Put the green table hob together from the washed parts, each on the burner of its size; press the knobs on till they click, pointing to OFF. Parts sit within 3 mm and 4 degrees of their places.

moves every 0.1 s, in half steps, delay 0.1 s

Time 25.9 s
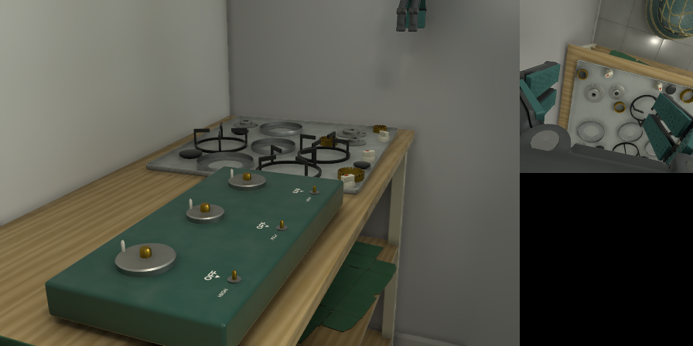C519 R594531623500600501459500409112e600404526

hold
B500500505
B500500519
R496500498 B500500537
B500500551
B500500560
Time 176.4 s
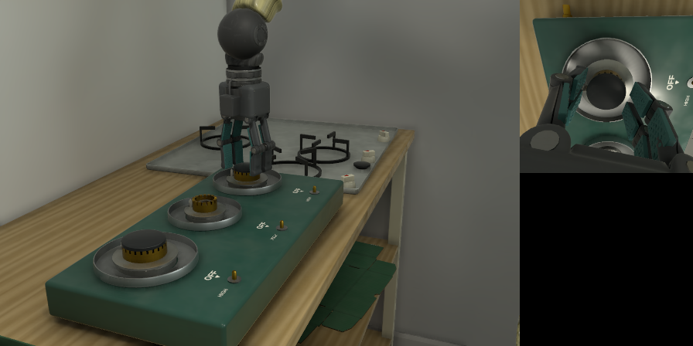C519 R490581495501600501577500436059e545434553

R500478500
R502462503
R510454510500500500488
R525456529500506500500
R544466548500514500500e544462538
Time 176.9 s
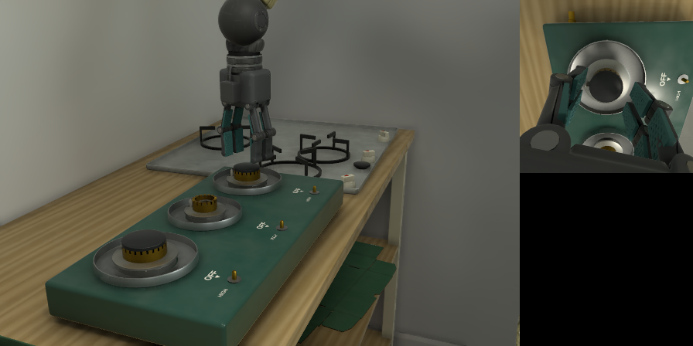C519 R491574496501600501577500436059e549430556

R554480559500524500500e547462538
R561492565500530500500e546464534
R563504568502532499500e543466526
R561508569502534499500e541470523
R563512568500536500500
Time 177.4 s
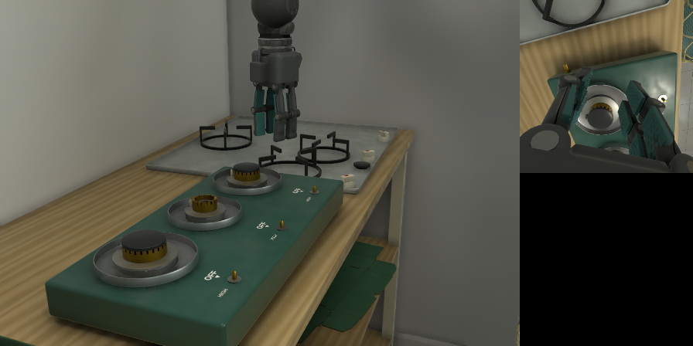C519 R506570512500600500561500421047e561419564

R563512568500534500500
R563512571502534499500
R561512569502534499500e532478514
R563512568502534499500e529480514
R563514568500536497500e527480508
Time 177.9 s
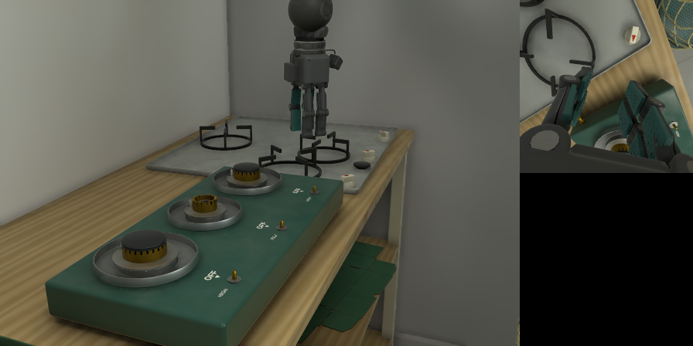C519 R523573531500600500531500405047e571412569

R561514569502536499500e526480501
R560514568502534499500e523482501
R560512568502534499500e519484499
R563516568502534499500
R557520563502534499500
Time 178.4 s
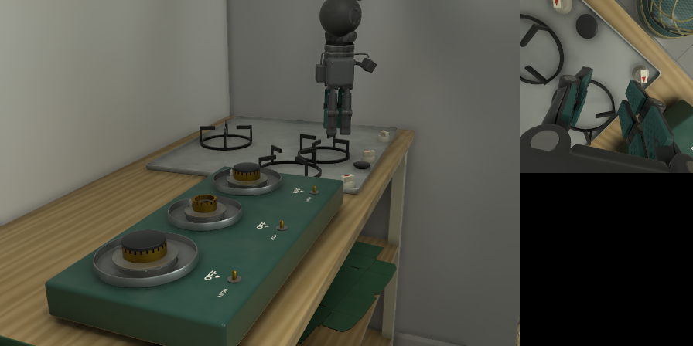C519 R540577550500600500498500400047e578407571

R548522554502534499500
R536526541502532499500
R527528527502528499500
R515524514500520500500
R506516505500512500500
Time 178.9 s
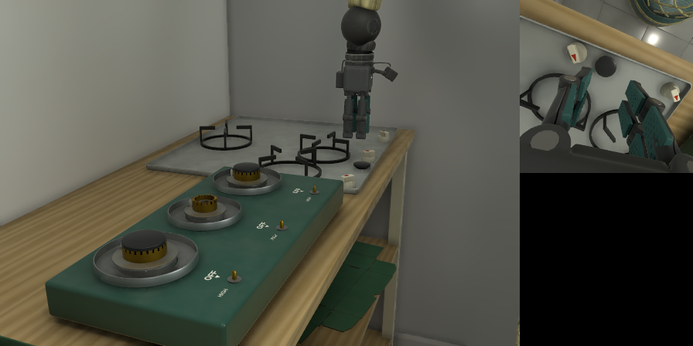C519 R552583563500600500468501405047e575408568

R500508500
hold
hold
hold
R502524499
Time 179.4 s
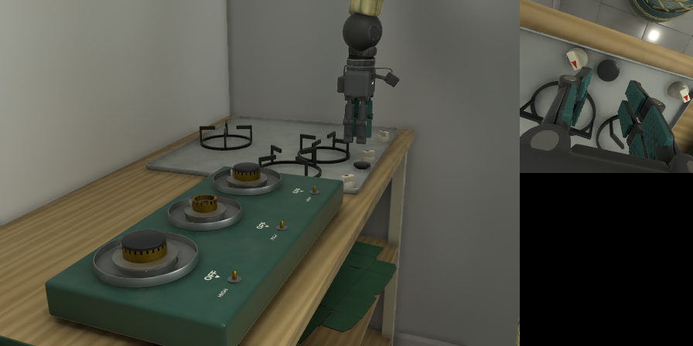C519 R553585564500600500463501407047e572409566

R500546500
R497552500
R496544501
R500532500
R502524499
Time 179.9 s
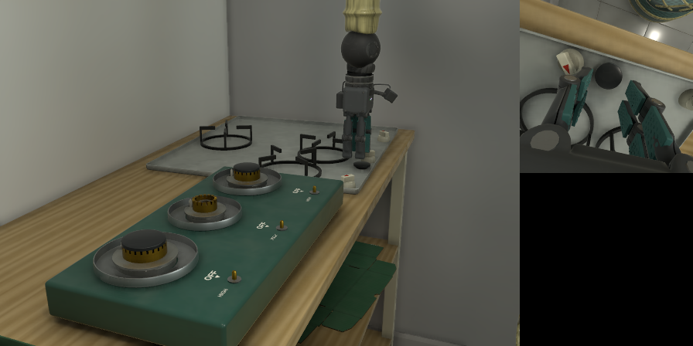C519 R552595564501600501463501407047e559418560

R500520497
R499516498
R499508498
R500502500
hold
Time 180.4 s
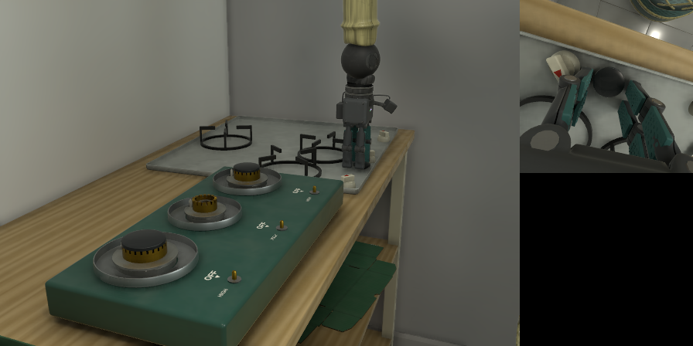C519 R552600564501600501463501407047e553423556

R500500500
R500500500500500500482
hold
hold
hold
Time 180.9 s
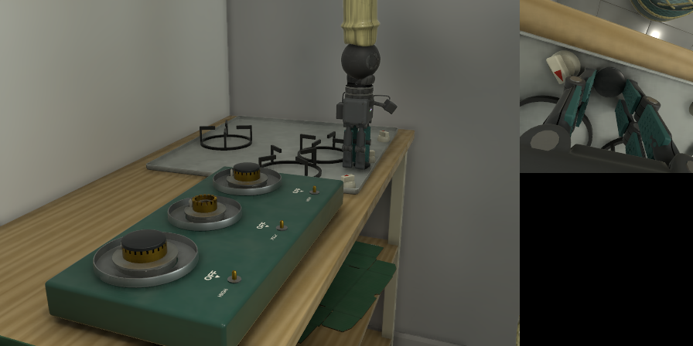C519 R552601564500600501463501407038e553423556

hold
hold
R499488498
R499474498
R500456500
R500442497
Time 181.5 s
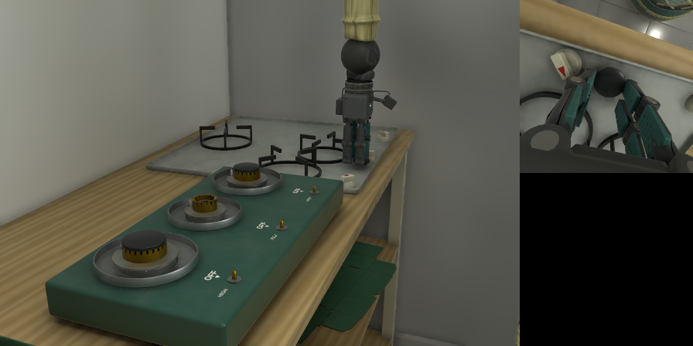C519 R552597564500600501463501407038e556421557

R491430487e581440541
R478422472e585442537
R461428449e567452521
R451442432e537468501
R443458423e509484481
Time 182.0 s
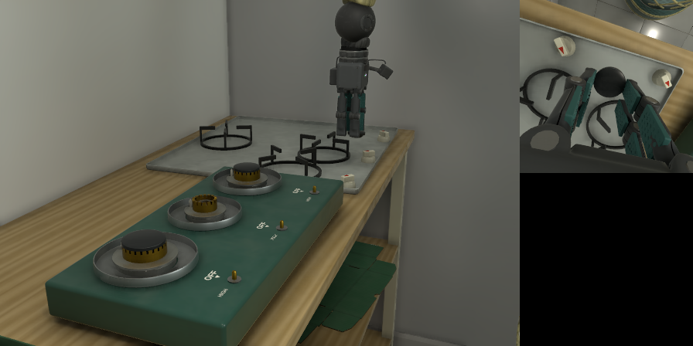C519 R546578556500600501463501407038e575406565

R436470418500500500500e490494473
R437480415e477502467
R437486415e470506465
R435488416e469508463
R436488413e469510463
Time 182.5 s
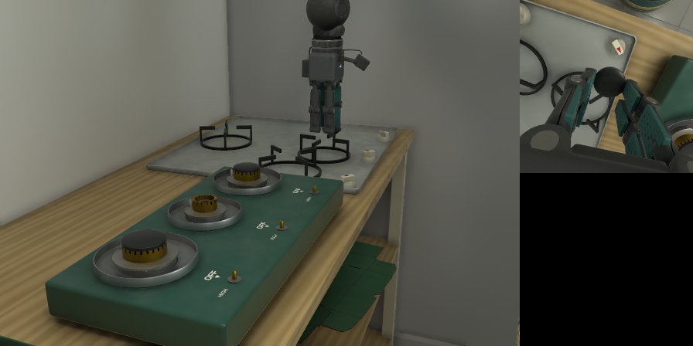C519 R529572534501600501463502407038e572404556

R437488415e468512462
R436488413e467514460
R436488413e467516460
R436488413e468516459
R438488416e469518460
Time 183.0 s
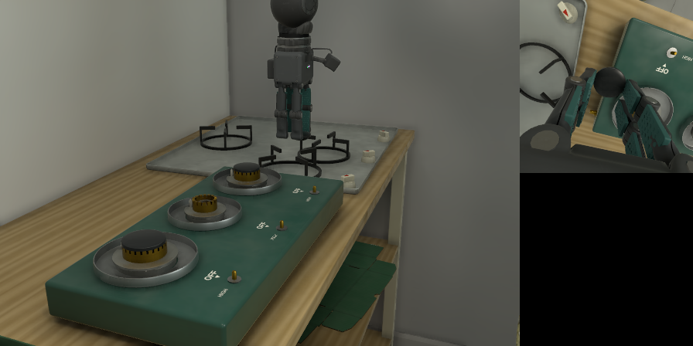C519 R511569511501600502463502407038e562407544

R438488416e470518458
R436488418e470520458
R436488418e469522456
R437488415e469524456
R437488415
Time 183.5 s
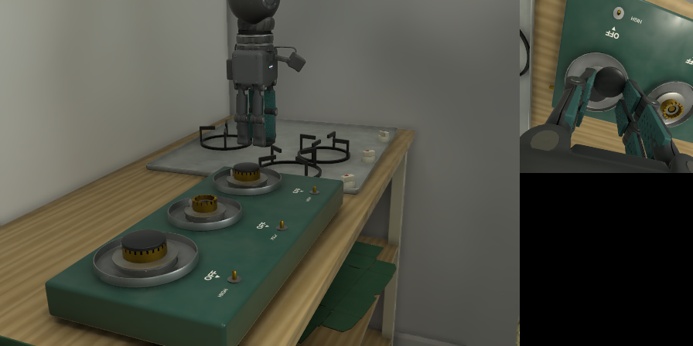C519 R494566488501600501463502407038e554413532

R438488416
R438490416
R443496423
R449502431e472534461
R459510446
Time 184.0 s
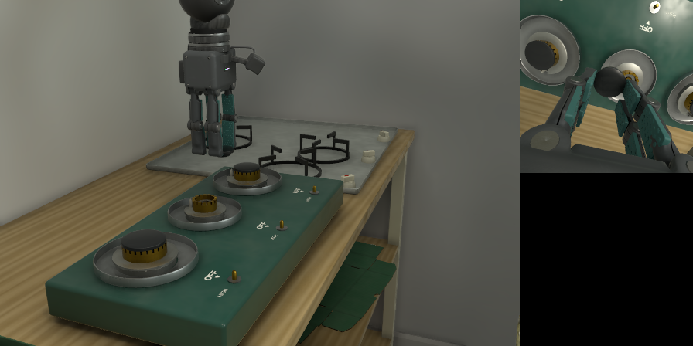C519 R477564466501600501463502407038e545420518

R471518462
R485520479
R494514492
R499508498
hold
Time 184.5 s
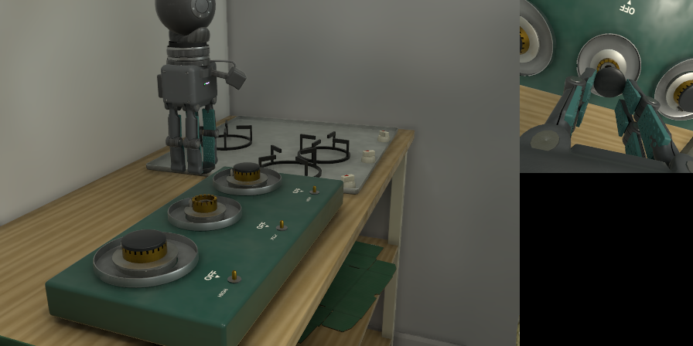C519 R471568458500600501464501407038e540427511

hold
hold
R501522502
R502544503
R501548502
R500536500
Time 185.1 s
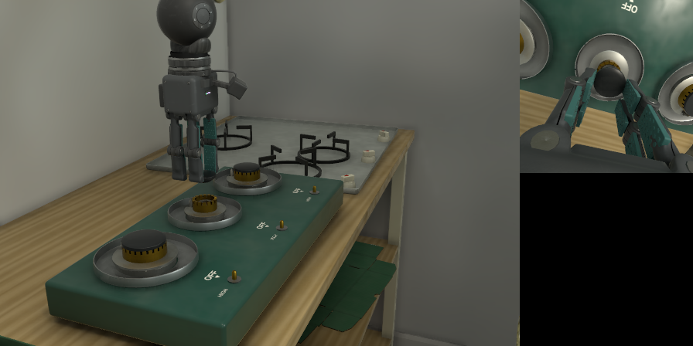C519 R471573459501600501464501407038e538430510

R502526499e488520501
R502520499e492516503
R500514500e494510499
R500510500e496506498
Re498502501
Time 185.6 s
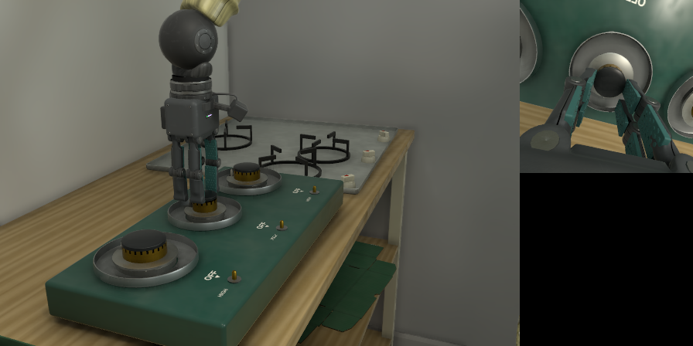C519 R471580459500600501464501407038e536435509

hold
hold
hold
R500500500500500500511
hold
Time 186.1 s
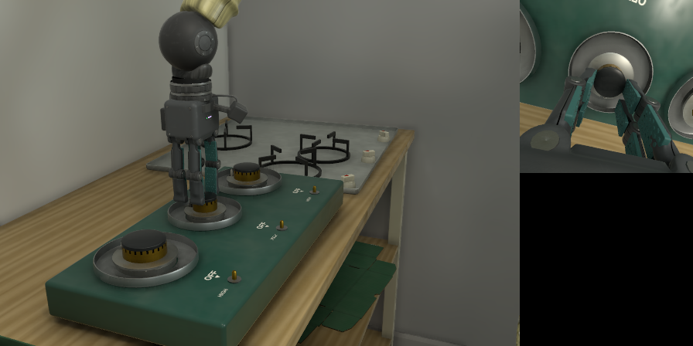C519 R471581459500600501464501407038e535435510

hold
hold
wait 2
R502488499
R500476500
R502460506
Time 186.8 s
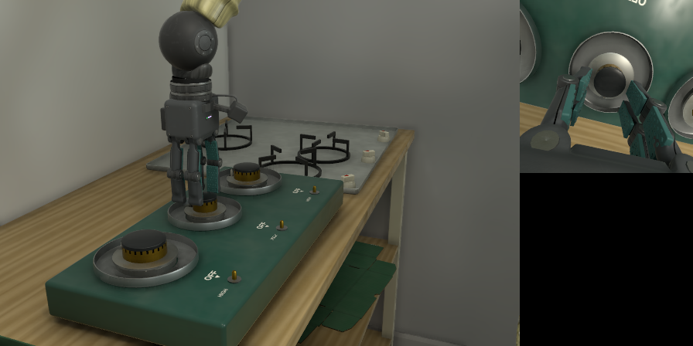C519 R471580459500600501464501407049e536435510

R507450517500500500476
R514452544500496500500
R522462573500490500500
R526478592500482500500e525474583
R530492597499478498500
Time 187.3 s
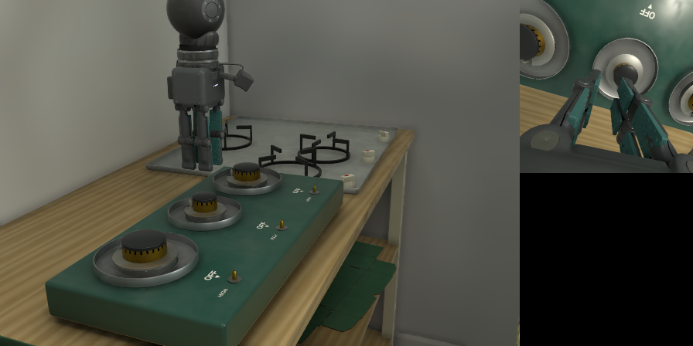C519 R473570465500600501466501406025e542425518

R530502601500476497500
R530506601502474499500
R530508601500474500500e525496587
R531508603500476500500e528500591
R530510604502476499500e530504587
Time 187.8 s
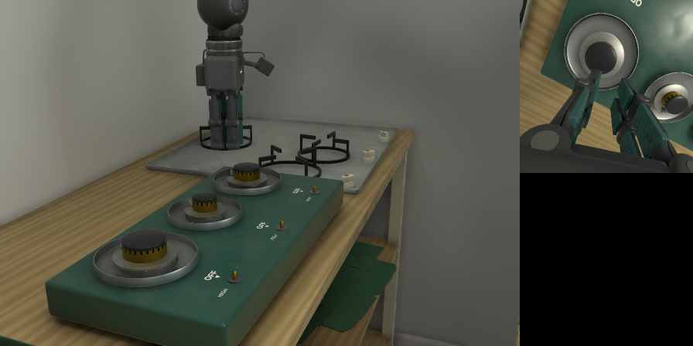C519 R483569495500600500489500401025e548422542

R531510603502474499500e531506586
R530510601502474499500e536506585
R530508601500474500500e539508583
R530510601500476500500e542510583
R530512601503476500500e542514580
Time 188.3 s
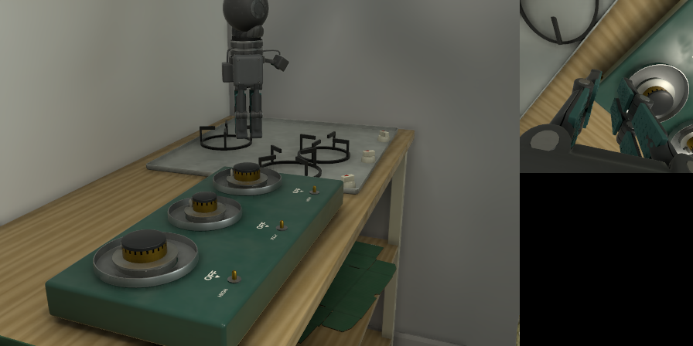C519 R490571520501600500511500401025e558424566

R529518592503474500500
R527522579502474499500
R517526559502478499500
R512530541502482499500
R507528520500486500500
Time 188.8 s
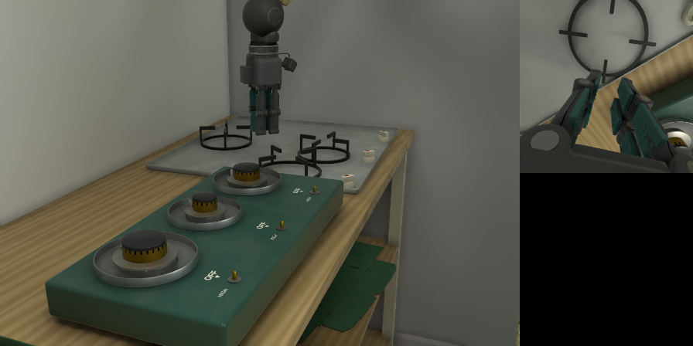C519 R499577546501600500536500407025e568429585

R503520508500490500500
hold
hold
hold
hold
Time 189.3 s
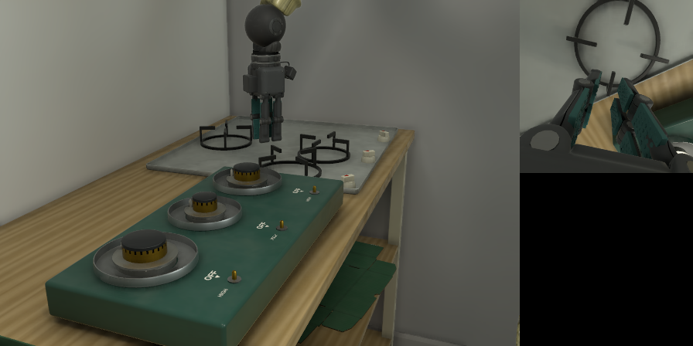C519 R500581549501600500543500410025e568432587

hold
R500500497
hold
hold
R499498498
Re501504504
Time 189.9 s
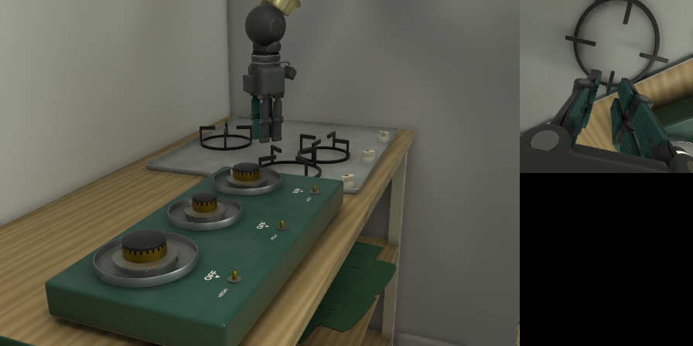C519 R500581549501600500543500410025e567432587

hold
hold
R501508494500496500500
R501516492500492500500
R500524490500490500500
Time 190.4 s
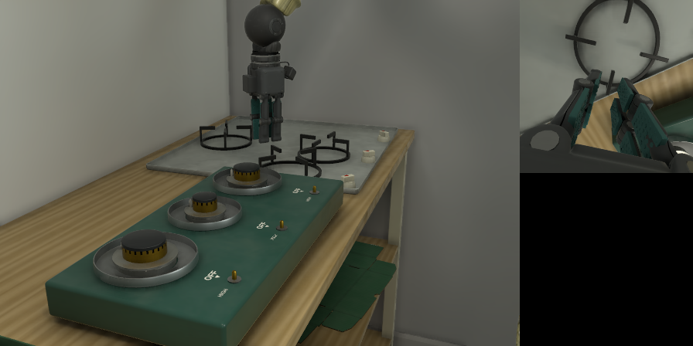C519 R499581549501600500543500410025e567433587

R500528490500492500500
R500532493500494500500
R500532497e482520496
R500526500e489514498
R500520500e490512497
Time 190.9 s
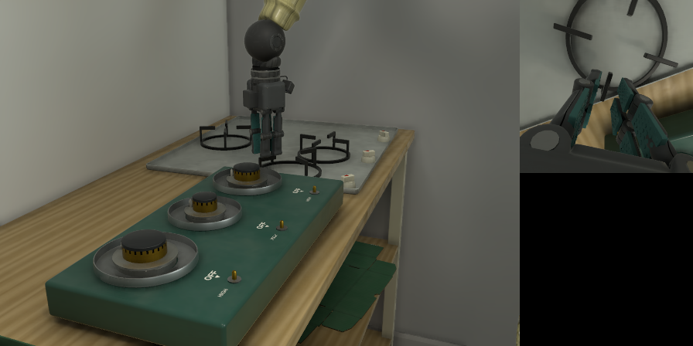C519 R499589547501600500550500413025e562438585

R502514499e493508497
R502508499e496504498
R500502500e497502500
hold
hold
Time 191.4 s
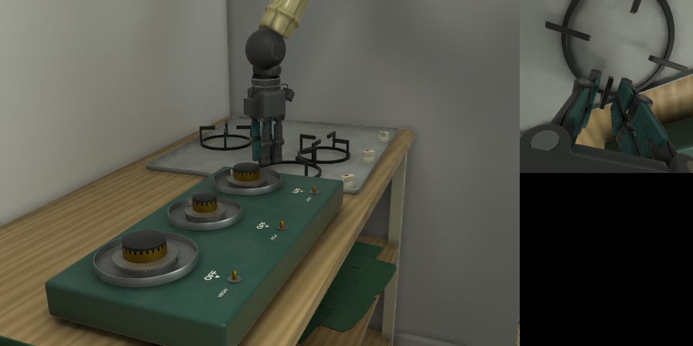C519 R500593547501600500550500413025e560440585

R500500497501500502475
hold
hold
R500498500
hold
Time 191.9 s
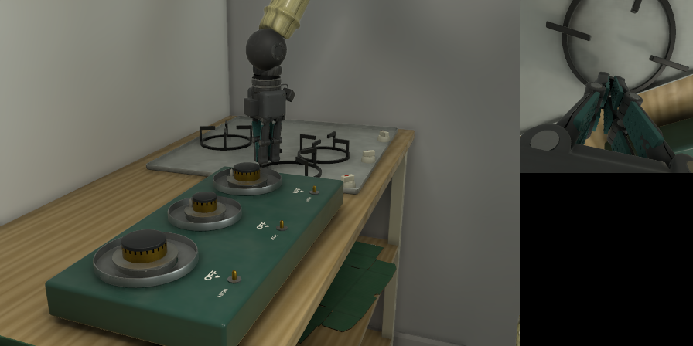C519 R500593547500600501550501413006e560439584

hold
hold
R499486498
R500472500
R502454499e525482514
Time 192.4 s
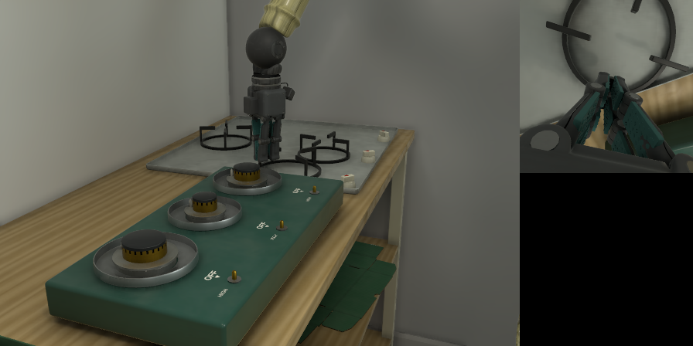C519 R499591547500600501550501413006e561438584

R502438496
R497418492500502497500
R496406483500502497500
R487404465e529456492
R479410443e513462476
